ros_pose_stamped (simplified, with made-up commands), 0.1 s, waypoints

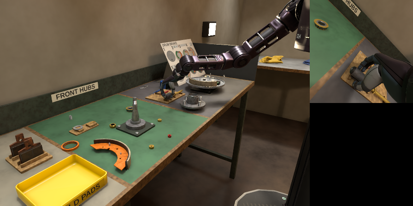R 636 -180 38, 0 -1 -100, 86 -50 1, 35, tips 13 15 104, 20 63 105, 6 63 105, -8 33 56, -18 33 50. Base. Camera 593 906 412, 10 -93 -36, -99 -10 0
pose: {position: {x: 0.6364, y: -0.1797, z: 0.0384}, orientation: {x: 0.867, y: 0.499, z: 0.000, w: 0.003}}
gripper: {position: 0.0350}
thumb: {thumb_x: 0.0127, thumb_y: 0.0154, thumb_z: 0.1043}
index: {index_x: 0.0198, index_y: 0.0628, index_z: 0.1054}
middle: {middle_x: 0.0055, middle_y: 0.0632, middle_z: 0.1050}
ring: {ring_x: -0.0084, ring_y: 0.0334, ring_z: 0.0558}
little: {little_x: -0.0180, little_y: 0.0326, little_z: 0.0504}
base: {forward: 0.0000, left: 0.0000, turn_left: 0.000}

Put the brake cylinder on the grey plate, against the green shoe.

pose: {position: {x: 0.6363, y: -0.1799, z: 0.0395}, orientation: {x: 0.867, y: 0.499, z: 0.001, w: 0.003}}
gripper: {position: 0.0244}
thumb: {thumb_x: 0.0127, thumb_y: 0.0204, thumb_z: 0.1043}
index: {index_x: 0.0198, index_y: 0.0578, index_z: 0.1054}
middle: {middle_x: 0.0055, middle_y: 0.0582, middle_z: 0.1050}
ring: {ring_x: -0.0085, ring_y: 0.0334, ring_z: 0.0558}
little: {little_x: -0.0178, little_y: 0.0325, little_z: 0.0504}
base: {forward: 0.0003, left: 0.0002, turn_left: 0.000}
